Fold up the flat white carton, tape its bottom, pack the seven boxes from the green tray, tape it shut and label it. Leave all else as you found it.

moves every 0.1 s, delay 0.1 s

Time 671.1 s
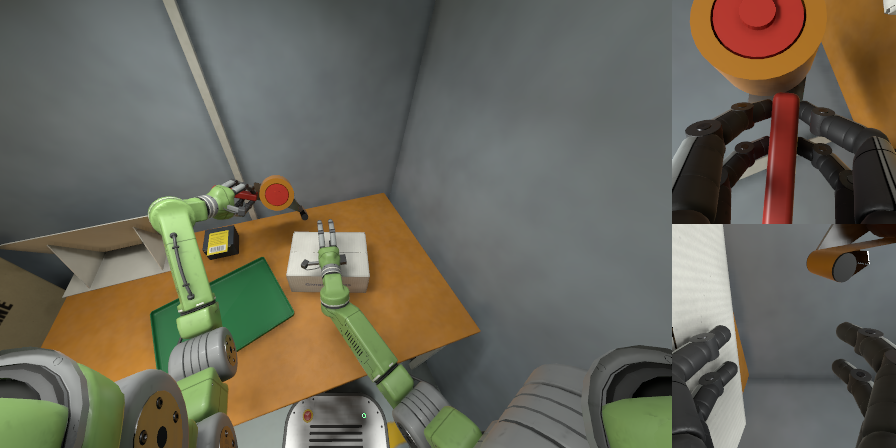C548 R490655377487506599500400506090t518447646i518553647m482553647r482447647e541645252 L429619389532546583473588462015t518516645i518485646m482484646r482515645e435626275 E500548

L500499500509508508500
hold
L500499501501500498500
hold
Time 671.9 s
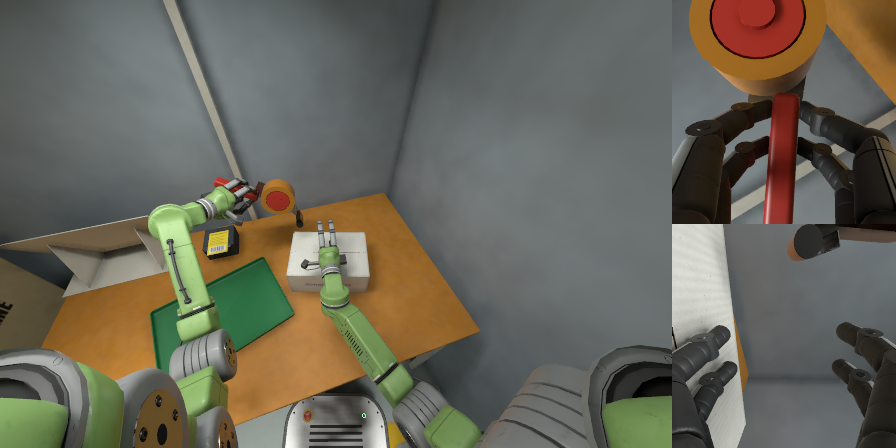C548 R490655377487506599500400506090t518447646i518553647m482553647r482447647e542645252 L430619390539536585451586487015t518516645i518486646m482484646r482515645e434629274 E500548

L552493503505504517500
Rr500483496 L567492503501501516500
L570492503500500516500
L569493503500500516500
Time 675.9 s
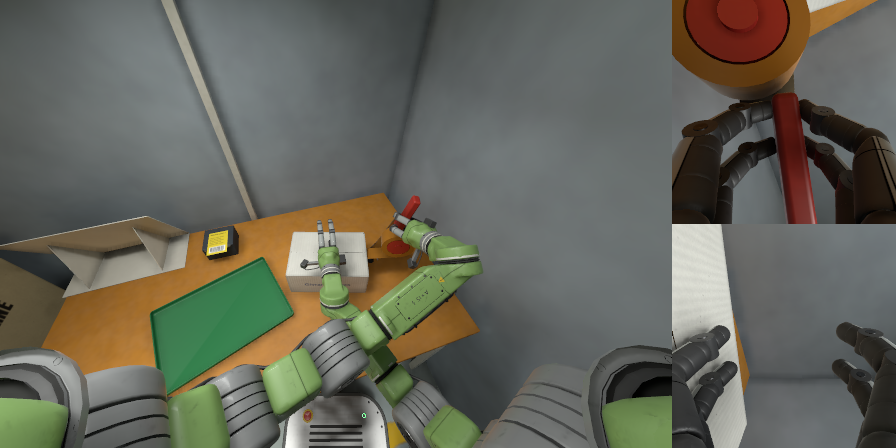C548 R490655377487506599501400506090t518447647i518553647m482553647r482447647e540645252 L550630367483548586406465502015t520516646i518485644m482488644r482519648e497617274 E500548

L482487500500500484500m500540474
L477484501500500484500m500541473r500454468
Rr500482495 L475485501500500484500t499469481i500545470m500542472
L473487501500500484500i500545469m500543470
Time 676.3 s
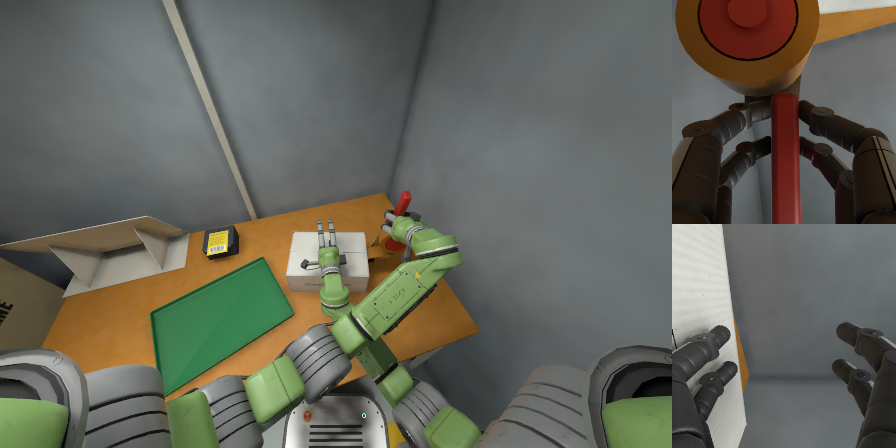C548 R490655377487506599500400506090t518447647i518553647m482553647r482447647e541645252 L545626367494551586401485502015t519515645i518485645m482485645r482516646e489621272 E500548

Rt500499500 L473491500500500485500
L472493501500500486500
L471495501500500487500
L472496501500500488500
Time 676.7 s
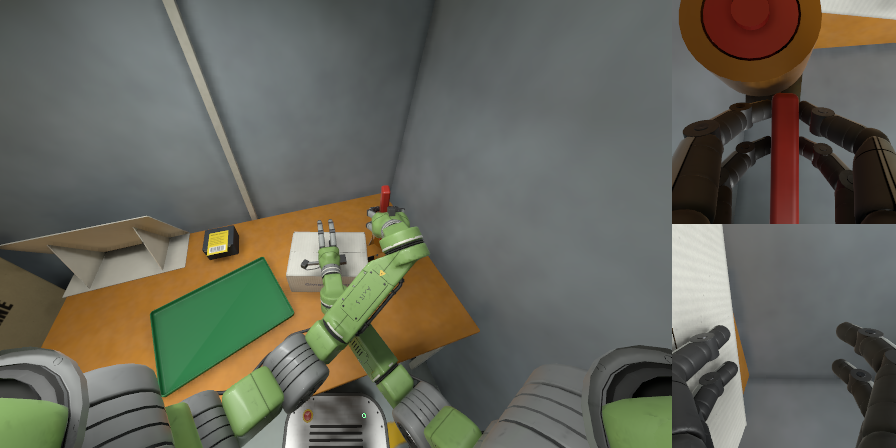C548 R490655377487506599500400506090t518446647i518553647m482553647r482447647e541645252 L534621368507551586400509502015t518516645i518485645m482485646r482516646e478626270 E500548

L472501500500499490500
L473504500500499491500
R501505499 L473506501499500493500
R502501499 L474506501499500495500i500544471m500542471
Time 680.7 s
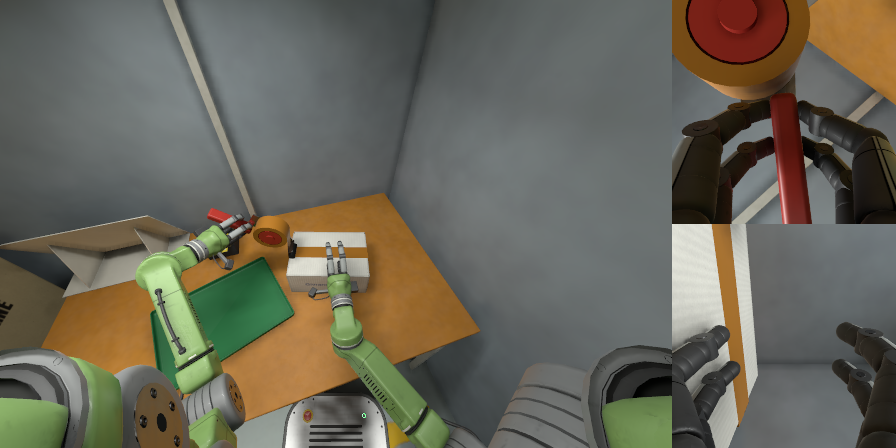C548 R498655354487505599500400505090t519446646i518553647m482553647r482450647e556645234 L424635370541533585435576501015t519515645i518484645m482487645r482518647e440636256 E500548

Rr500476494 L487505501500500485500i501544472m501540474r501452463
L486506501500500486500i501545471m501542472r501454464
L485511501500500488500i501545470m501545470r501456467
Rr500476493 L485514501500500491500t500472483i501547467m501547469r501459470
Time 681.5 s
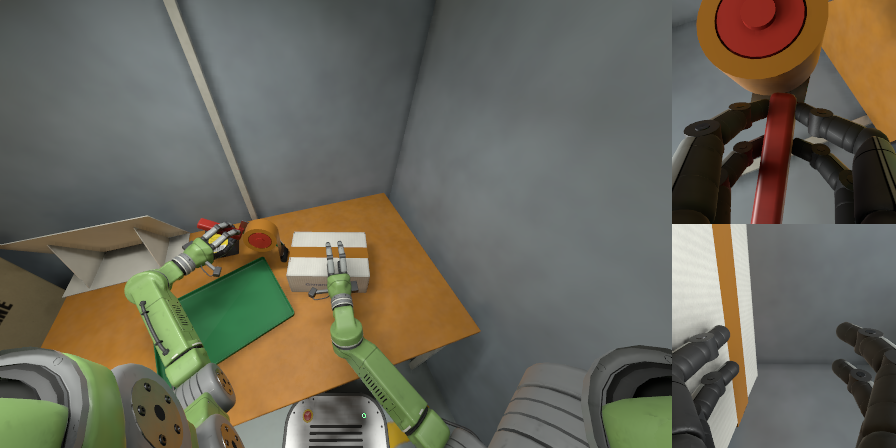C548 R498655354487505599499400505090t519447646i518553647m482553647r482449647e556645233 L413645370550519585462593501015t518514644i518483647m482482647r482513643e434638260 E500548

L503515500499500491500
L504505500499500487500
Rr500474492 L504505500500500486500
L503511500500500488500t501471484i501546467m501547468r501460473
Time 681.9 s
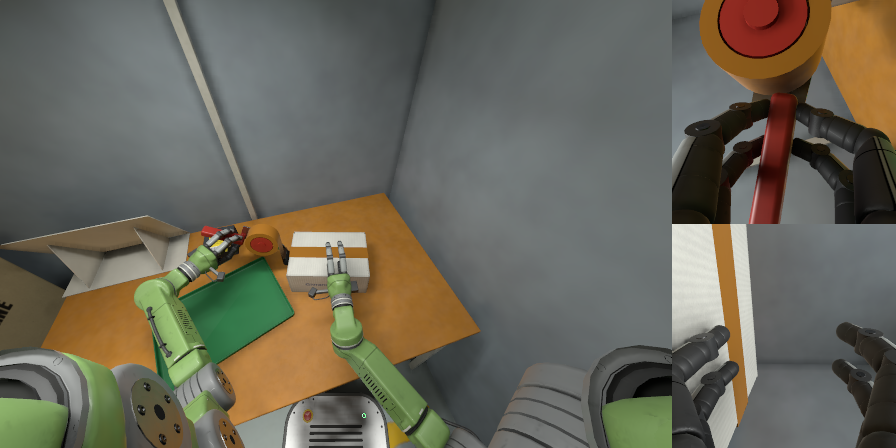C548 R498655354488505599499400505090t519447646i518553647m482553647r482448647e556645233 L413652370551514585473596500015t517515644i518484647m482482647r482512643e434639260 E500548

L504516500500500492500
L505515501500500496500i500547465m500549466r500463475
L511503500500500503500
L518488500499500510500
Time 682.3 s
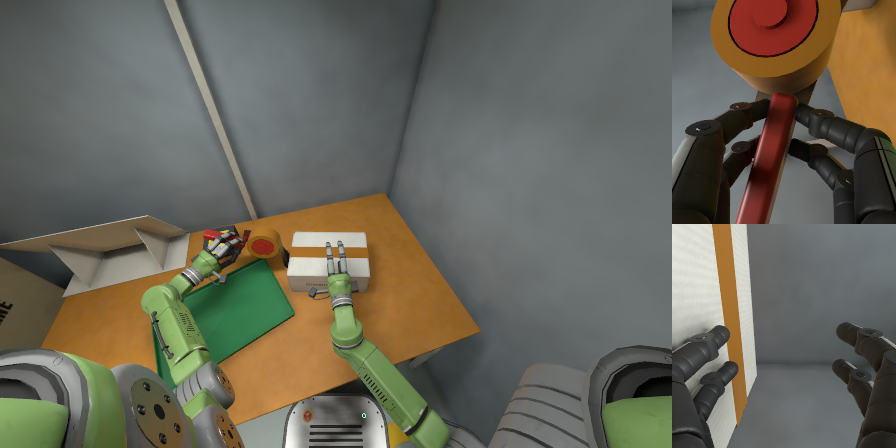C548 R498655354488505599499400505090t519447646i518553647m482553647r482448647e556645233 L414657370552509585481598501015t517514643i518484648m482480648r482510642e433640261 E500548

Rr500474492 L522479500499500512500t501472485m500550465r500464476
L522478500500500512500
L523480500500500512500
L525482500500500511500i500547464m500550464r500465477
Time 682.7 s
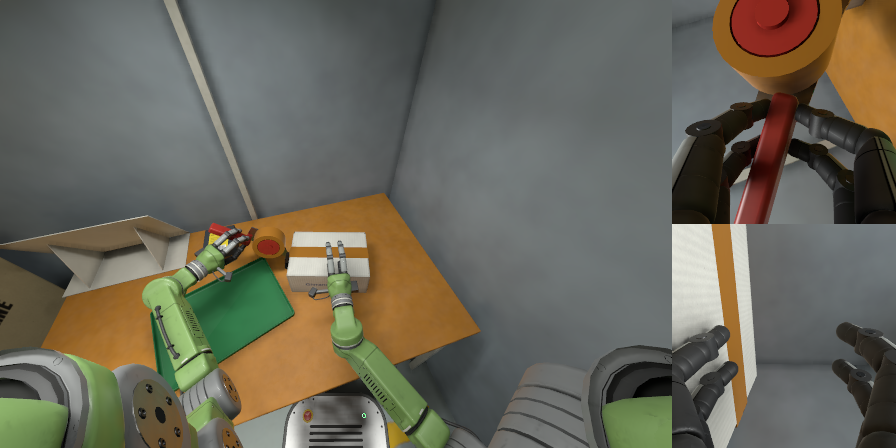C548 R498655354487505599499400505090t519447646i518553647m482553647r482448647e556645234 L420651370549520585462592500015t517514643i518484648m482480648r482510642e438639257 E500548

L525482500501500510500
L524483500501500509500
L517489501500500504500t502472486r500465479
L510495501500500499500
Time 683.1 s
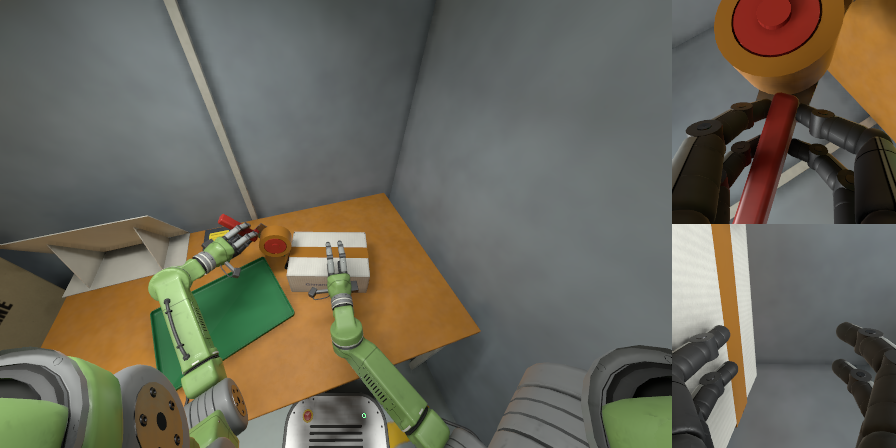C548 R498655354488505599499400505090t519447646i518553647m482553647r482448647e556645234 L428644369544529585444583501015t517515643i518484648m482479648r482510642e443639253 E500548

hold
Rr500474493
R502507499t500504501i500497500m500497500r500489498 L502500500500499497500m500551463r500466480
R502501499t500509501i500492500m500492500r500505500 L493500500500499504500
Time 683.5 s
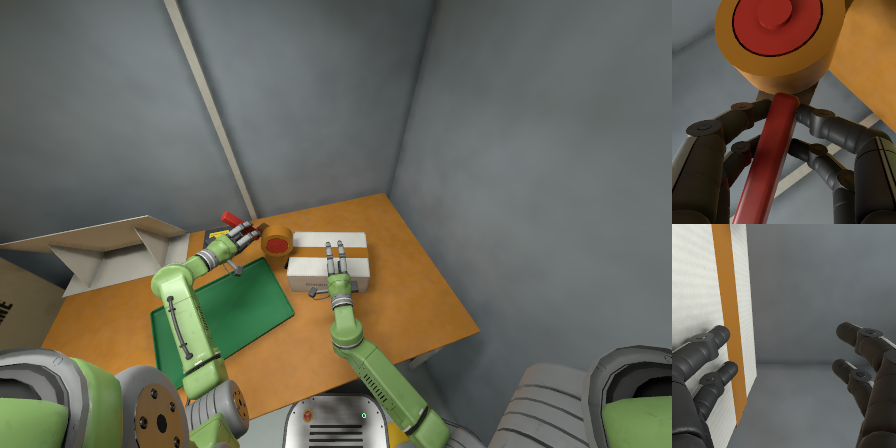C548 R498655354488505599499400505090t519447646i518553647m482553647r482448647e556645234 L429643370543531585441581501015t517515643i518484648m482479648r482510643e443639253 E500548

R502494499t500512500i500488500m500488500r500510499 L481501501500500509500
R501483499i500488500m500488500r500510500 L466500501500500502500i500547463m500551461r500464478
R501475499t500506500i500488500m500488500r500512500 L459502499498498492500i500546465m500548464r500460474
R501478498t500504500i500488500m500488500r500512500 L471500498490491492500
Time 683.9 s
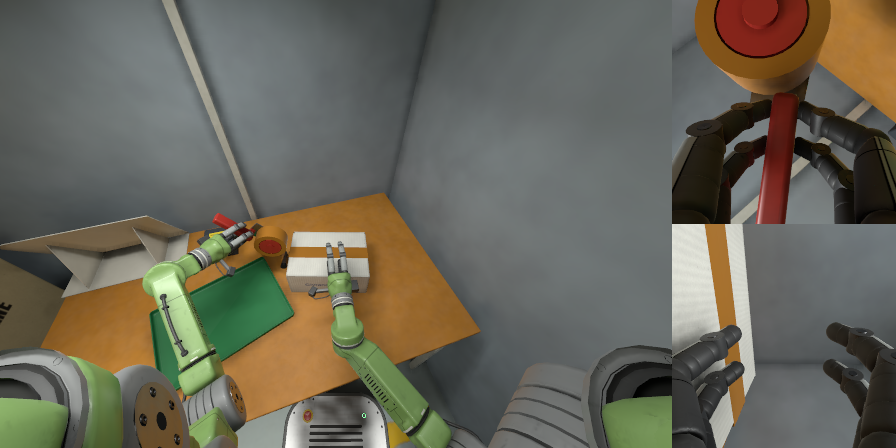C548 R498652353487505599500400505069t519458646i518542647m482543647r482456646e556644232 L421644369541534585434575501015t518516644i518485647m482483646r482514645e440638255 E500548

R501482498501501500500t500505500i500495500m500495500r500511500 L488498496481483497500
R505488497t500509500i500495500m500495500r500505500 L490500489479477495500
R509491497502501500500t500505500m500497500r500504500 L480505480483473491500
R509495497t500505500 L468512472488472486500
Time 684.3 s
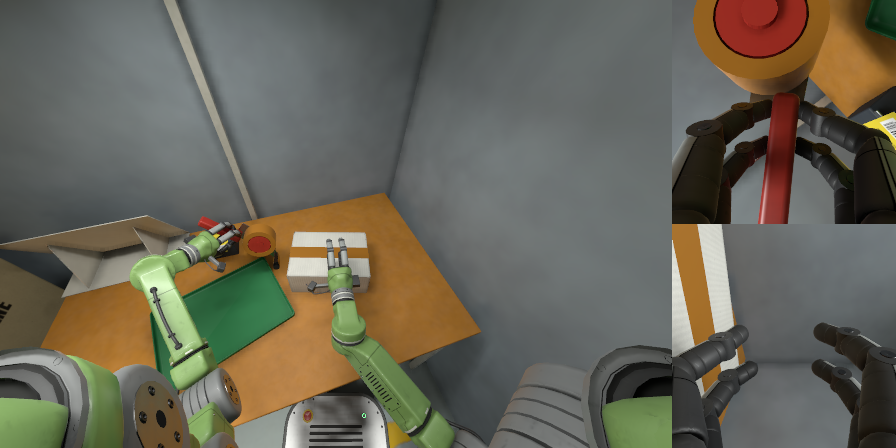C548 R499645353488505599500400505055t519463647i518533647m482533647r482467647e557643232 L413645369530547583441577477015t518516645i518485646m482484646r482515645e440635256 E500548

R507496498t500503499i500494499m500494499r500507499 L458516467492471484500
R505496498501500500500t500509498i500486497m500487497r500514497 L453519464495471482500
R504496498t500501500i500501500m500501500r500499500 L451520463496471481500
R505497497i500504501m500504501 L451518463497472480500
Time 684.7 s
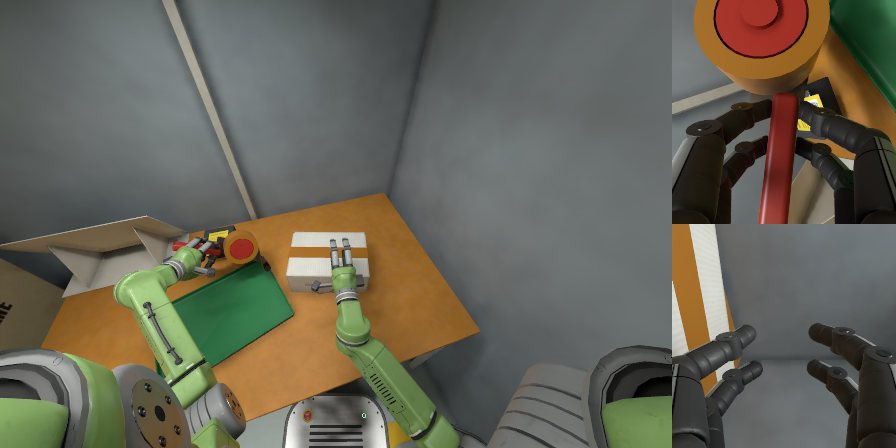C548 R502643352489503599500400503040t519471646i518527646m482527646r482474646e557642230 L394653356504558581478580444015t518516645i518485647m482484646r482515645e443635250 E500548

R506497497501501500500 L452517464496472480500
R506497497 L451515465495473479500
R505496497500500500500r500499500 L450514467495473479500
R505496497 L449513468494473479500
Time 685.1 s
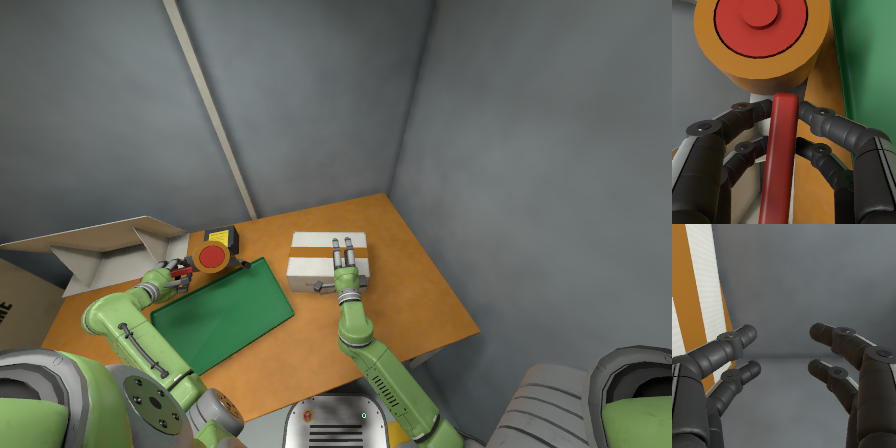C548 R503642352489502599500400502044t519470646i518530647m482530647r482470647e558642229 L376660343491563577518577439015t518516645i518485647m482484646r482515645e441634249 E500548

R506496497 L449513468494473479500
R507496497 L450513467495473479500
R507495497499500500500 L451513465496472480500
R506495497 L451514464498472481500
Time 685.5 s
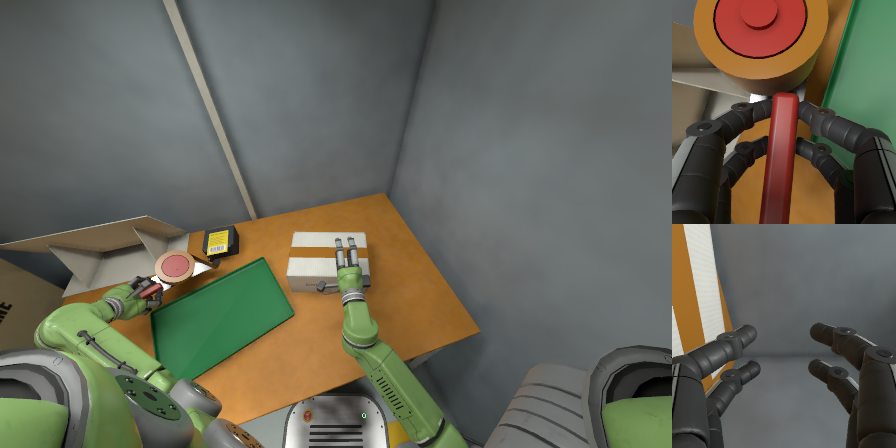C548 R506640351489503599500400503045t519470646i518530647m482530647r482469647e560641227 L352668328484575564566556450015t518516645i518485647m482484646r482515645e430630253 E500548

R506496497499499501500 L451515463499471482500
R506497498 L453517462501471483500
R505497498 L455517462502471484500
R504499498 L460517465502470484500
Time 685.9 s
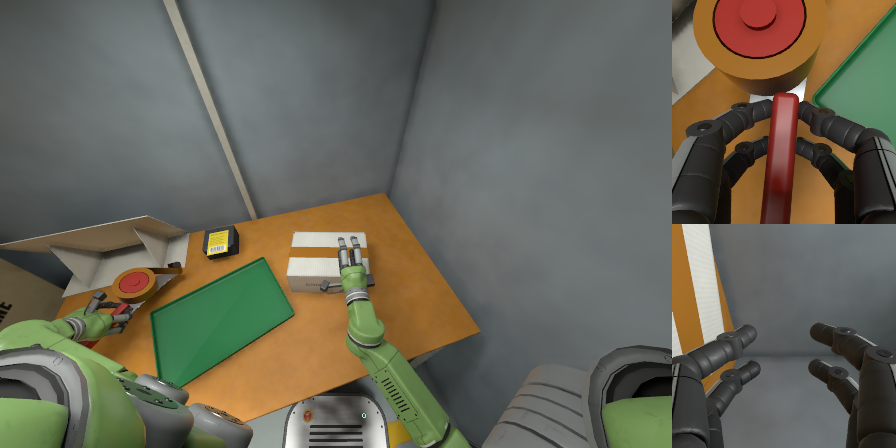C548 R508639350488504599501400505045t519470646i518530647m482530647r482469647e560640225 L331675313481582554592534482015t518516645i518485647m482484646r482515645e416626254 E500548

R504499498500500500500 L466514471503470485500
L475513477504470486500
L482512484505470487500
R502499499 L490516491504477491500
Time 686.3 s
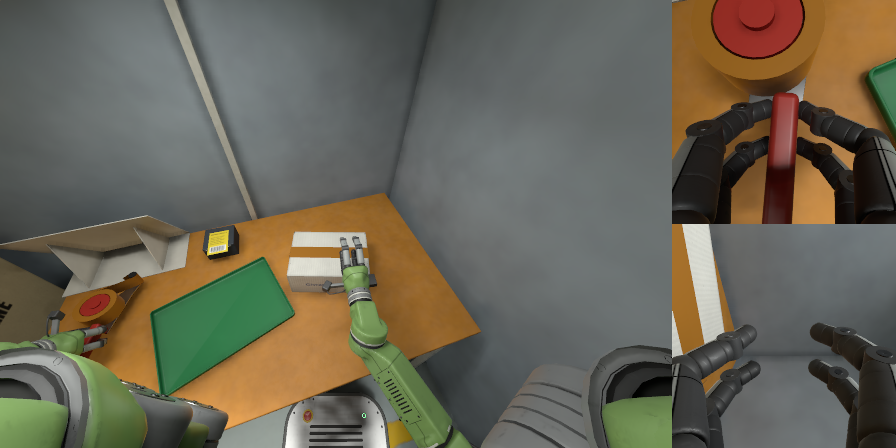C548 R509639350488505599500400505045t519470646i518530647m482530647r482469647e561639224 L316683301479585547597511524015t518516645i518485647m482484646r482515645e405622254 E500548

L496519496503486495500
L501521499502493498500
L501519499
L501511500
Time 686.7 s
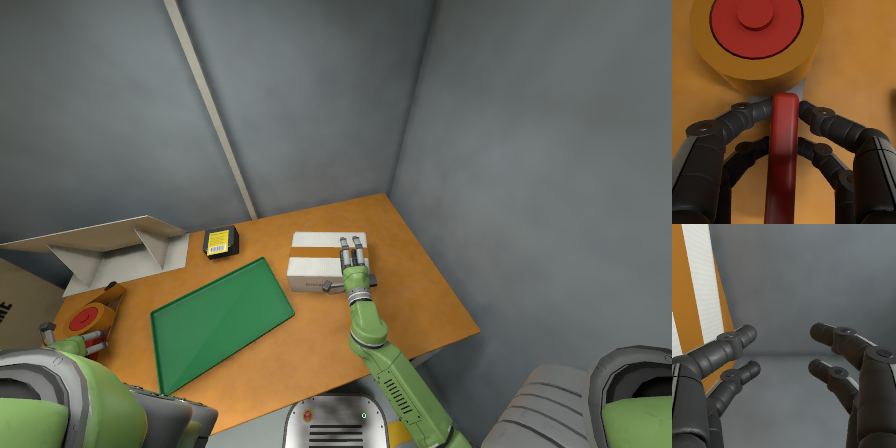C548 R509638350488505599500400505045t519470646i518530647m482530647r482469647e561639224 L313692299477586545588499547015t519516645i518485647m482485646r482516645e402622254 E500548

hold
hold
L502499499
hold
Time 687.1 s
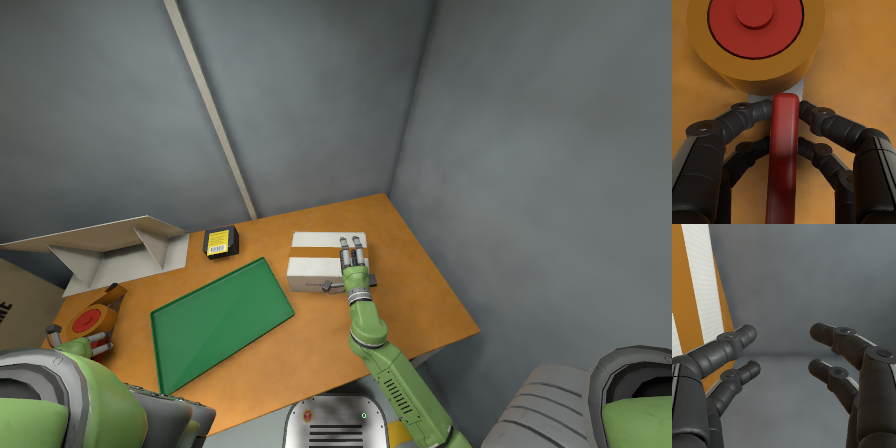C548 R509638350488505599501400505045t519470646i518530647m482530647r482469647e561639224 L313695299476586545588500547015t519516645i518486646m482485646r482516646e401623254 E500548

R502499499
R502498498
hold
hold
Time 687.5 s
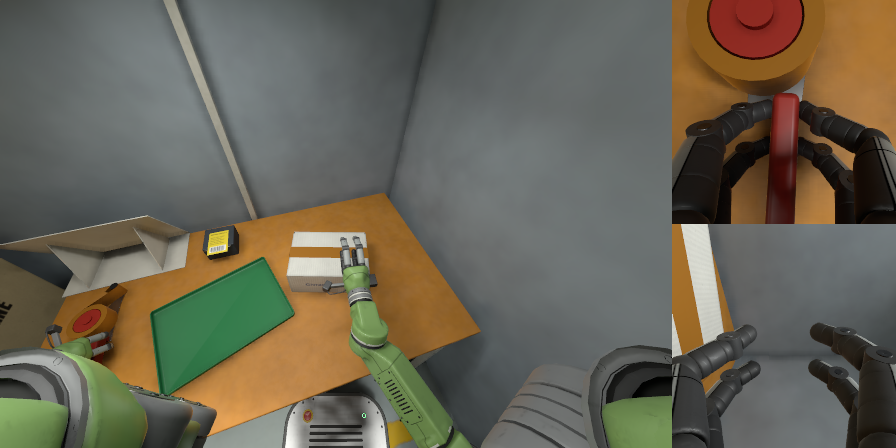C548 R509638350488505599501400505045t519470646i518530647m482530647r482469647e561639224 L313695299476586545588500547015t519516645i518486646m482485646r482516646e402623254 E500548

hold
L501499500t500482492i500529484m500529484r500474488
Lt500498499i500503499m500503499r500497499
Lt500501500i500499500m500499500r500501500
L500499499t500501500i500499500m500499500
Lt500501500i500499500m500499500r500501500
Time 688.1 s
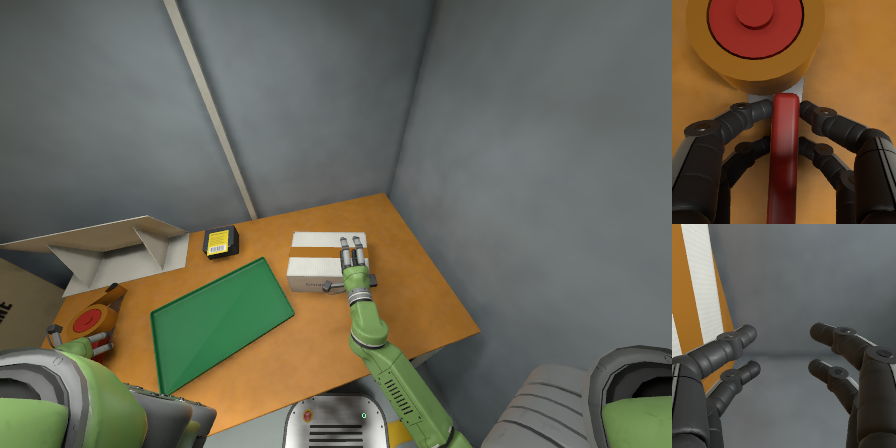C548 R509638350488505599500400505045t519470646i518530647m482530647r482469647e561639224 L313695299476586545588500547019t518518646i518484647m482483646r482518646e402623254 E500548

Lt500502500i500498500m500499500r500501500
Lt500502499m500498499r500502499
Lt500502499
Lt500501500m500499500r500501500
Lt500500501i500496500m500497501r500502501
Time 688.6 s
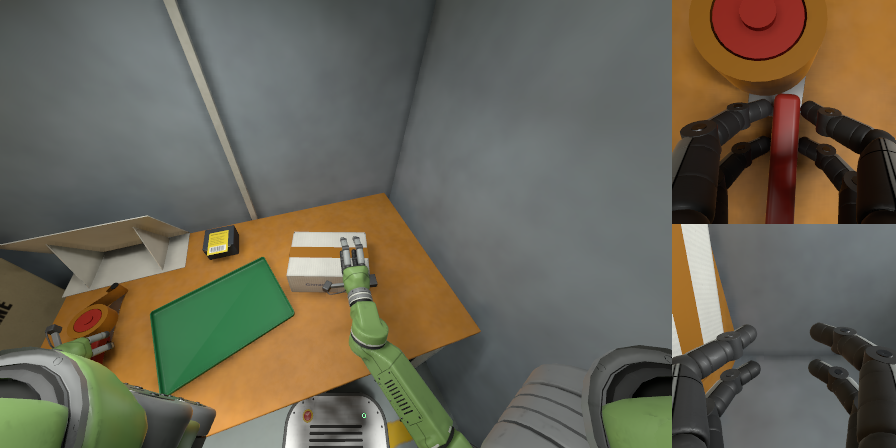C548 R509638350488505599501400505045t519470646i518530647m482530647r482469647e561639224 L313695299476586545588500547024t518522645i518481647m482481645r482520645e401623254 E500548

Lt500500501r500502501
Lt500501501i500496500r500502501
L504491495500501501500m500498500
L509474487
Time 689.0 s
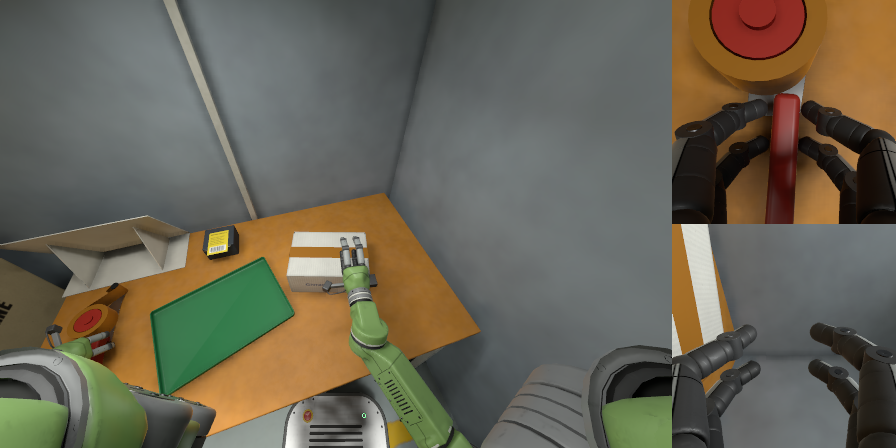C548 R509638350488505599500400505045t519470646i518530647m482530647r482469647e561639224 L313695299476586545588500547028t518522646i518478647m482478646r482522647e401623254 E500548

R502500499 L517465490499508504500r500501500
L528469508498520511500
L537479529497528516500
L542486543497527517500
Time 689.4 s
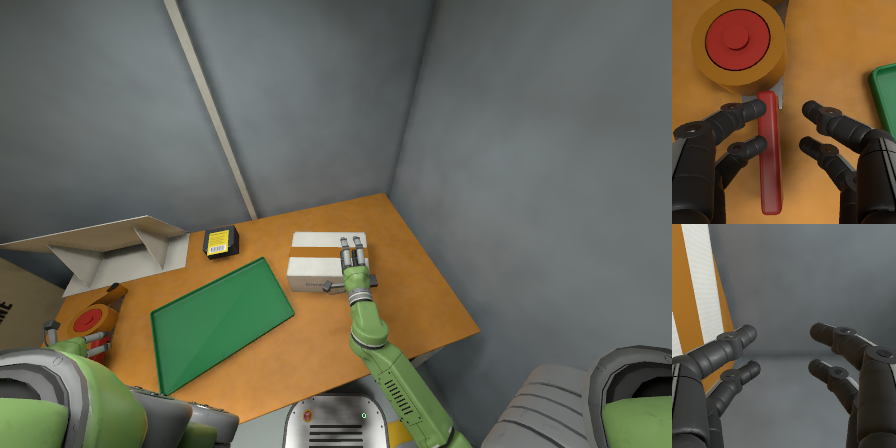C548 R509638350488504599501400505045t519470646i518530647m482530647r482469647e561639224 L321683299475584548595511530030t518523646i518477647m482477646r482523647e410624252 E500548

L545490550497524516500
L547494551497523516500
L547497549497523517500
L548500548498524519500
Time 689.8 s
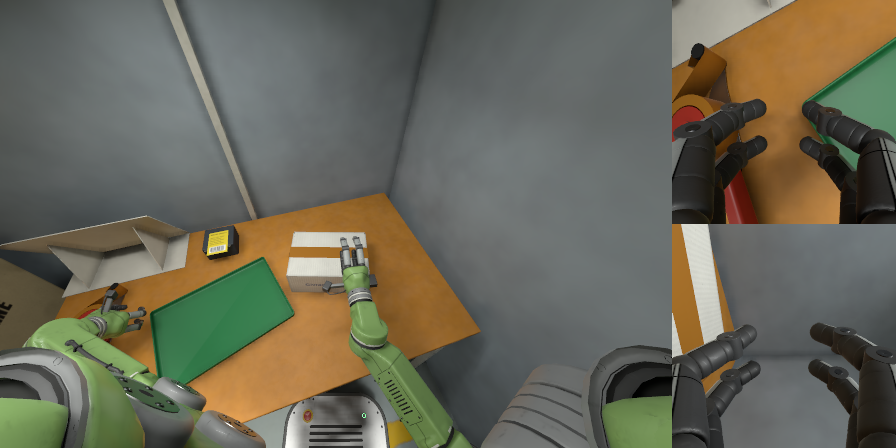C548 R509638350488505599501400505045t519470646i518530647m482530647r482469647e561639224 L340679319473580553594535495030t518523646i518477647m482477646r482523647e425628253 E500548

L549502547499524519500
L549503547499523518500
L548502547499522517500
L548502547500521515500
